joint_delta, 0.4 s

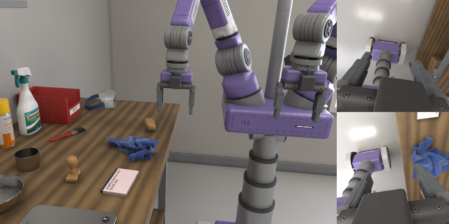R joints 22 3 -6 125 -25 45 -11, 303 -365 1096, 0 0 -100, 0 -100 0, 89. L joints -38 36 -9 96 -14 59 38, 424 -34 1142, 1 0 -100, -2 -100 0, 87. Torso joints 338. Camera 1186 -284 1404, -93 -11 -34, -13 99 3

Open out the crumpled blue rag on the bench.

R547515465474522483409489 L428531537553481406529488
